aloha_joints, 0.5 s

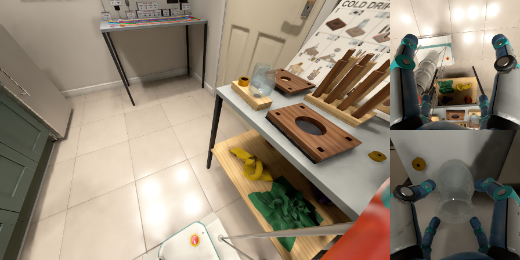R joints 26 103 -127 53 19 40 127, -2 -879 104, -1 -21 -98, 64 -75 16, 78, tips 0 -46 123, 45 0 123, 0 45 123, -45 0 123. L joints 98 92 -68 129 -61 96 98, 316 316 380, 0 0 -100, 79 61 0, 126, tips 0 73 123, 73 0 123, 0 -73 123, -73 0 123. Torso joints 441. Base. Head -28 47. Camera 147 -37 293, 60 -31 -74, -46 -89 0
[1.711, 1.614, -1.183, 2.247, -1.062, 1.675, 1.709, 1.00, 0.000, 0.073, 0.123, 0.073, 0.000, 0.123, 0.000, -0.073, 0.123, -0.073, 0.000, 0.123, 0.454, 1.806, -2.219, 0.928, 0.334, 0.697, 2.209, 0.62, 0.000, -0.046, 0.123, 0.045, 0.000, 0.123, 0.000, 0.045, 0.123, -0.045, 0.000, 0.123, 0.441, 0.000, 0.000, 0.000, -0.481, 0.829]

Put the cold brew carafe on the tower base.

[1.711, 1.614, -1.182, 2.248, -1.062, 1.675, 1.709, 1.00, 0.000, 0.073, 0.123, 0.073, 0.000, 0.123, 0.000, -0.073, 0.123, -0.073, 0.000, 0.123, 0.454, 1.806, -2.219, 0.928, 0.334, 0.698, 2.209, 0.46, 0.000, -0.035, 0.123, 0.035, 0.000, 0.123, 0.000, 0.035, 0.123, -0.035, 0.000, 0.123, 0.441, 0.000, 0.000, 0.000, -0.481, 0.829]
